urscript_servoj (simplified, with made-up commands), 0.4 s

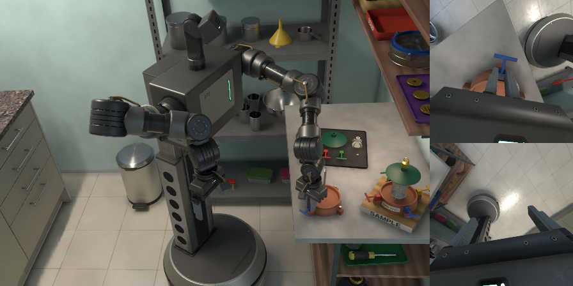R joints -19 131 26 130 -64 29 154, 376 -402 317, 0 0 -100, 0 -100 0, 110. L joints 92 -11 -121 66 -62 14 -111, 546 -27 48, 0 0 -100, -98 20 0, 15. Torso joints 787. Base. Camera 1011 -1126 1321, -49 61 -62, 81 57 -9
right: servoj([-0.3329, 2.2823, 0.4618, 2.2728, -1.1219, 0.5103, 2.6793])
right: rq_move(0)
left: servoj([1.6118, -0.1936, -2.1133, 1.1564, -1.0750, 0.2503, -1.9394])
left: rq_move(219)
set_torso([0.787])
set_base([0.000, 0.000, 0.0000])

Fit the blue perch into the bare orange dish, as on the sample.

right: servoj([-0.3320, 2.2822, 0.4619, 2.2740, -1.1220, 0.5099, 2.6800])
left: servoj([1.6132, -0.1902, -2.1124, 1.1597, -1.0756, 0.2500, -1.9399])
left: rq_move(189)
set_base([0.000, 0.000, 0.0001])
